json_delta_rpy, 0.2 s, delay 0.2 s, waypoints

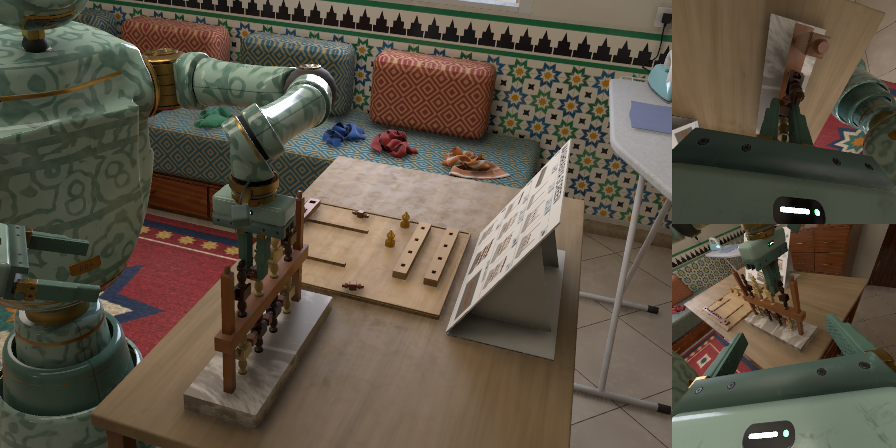R 462 -157 264, 36 88 -33, 93 -38 0, 110. L 534 73 207, -1 2 -100, -91 -42 0, 14. Base. Camera 1219 -505 752, -60 66 -46, 72 69 6

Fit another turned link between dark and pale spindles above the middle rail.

{"right": {"position": {"x": -0.3, "y": -0.6, "z": -0.1}, "rotation": {"roll": 0.3, "pitch": 0.0, "yaw": 0.4}}, "left": {"position": {"x": -5.9, "y": -3.2, "z": -1.4}, "rotation": {"roll": 0.1, "pitch": 0.1, "yaw": -0.4}, "grip": 0.00}}
